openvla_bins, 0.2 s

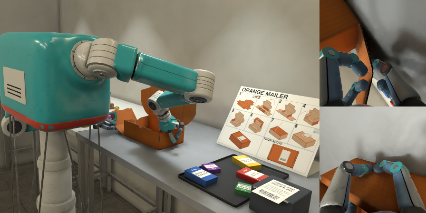R 66 148 1291, 34 80 50, -94 32 13, 12, tips 0 -10 119, 11 0 119, 0 15 118, -14 0 121. L -221 104 1443, 77 52 38, -41 85 -33, 7, tips 0 1 124, 20 0 91, 0 -19 91, -19 0 91. Base. Camera 448, 4 -98 -21

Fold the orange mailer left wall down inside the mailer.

128 128 128 128 128 128 0 128 128 128 128 128 128 128 128 128 128 128 128 128 128 129 128 128 128 5 128 128 128 128 128 128 128 128 128 128 128 128 128 128 128
